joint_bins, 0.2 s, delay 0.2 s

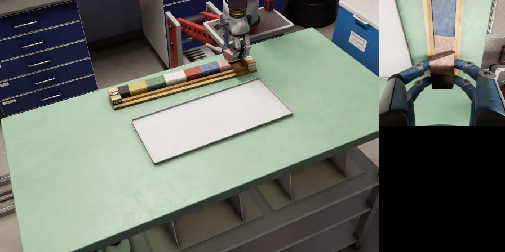R joints 32 5 138 0 37 151, 579 -176 87, 0 0 -100, -100 4 0, 42, tips 19 -28 146, 18 29 146, -18 30 146, -18 -28 146. Torso joints 377. Camera 1713 -820 945, -68 26 -69, 40 91 -4

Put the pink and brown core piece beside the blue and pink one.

128 129 127 127 129 129 54 128 128 128 128 128 128 128 128 128 128 128 128 128
